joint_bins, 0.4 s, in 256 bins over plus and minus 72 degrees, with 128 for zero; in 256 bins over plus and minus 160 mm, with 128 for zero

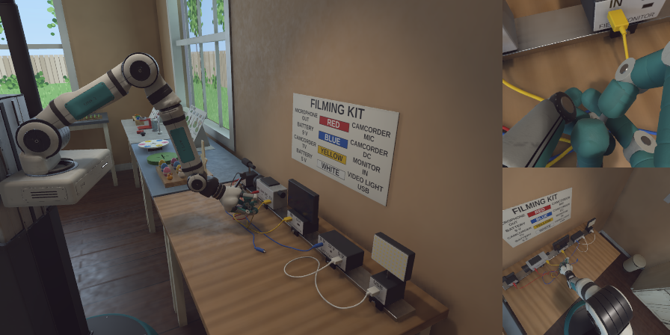R joints -10 53 112 7 -41 141, 707 97 83, 82 6 -56, -41 -63 -67, 18, tips 0 24 109, 26 -8 108, 2 3 144, 16 -19 81, -10 -4 147. Torso joints 738. Base. Camera 625 -966 649, 6 94 -34, 100 -7 -2

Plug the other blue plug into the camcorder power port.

128 128 128 129 128 127 39 128 128 128 128 128 128 133 135 130 128 128 128 121 126 129 128 128 128 128
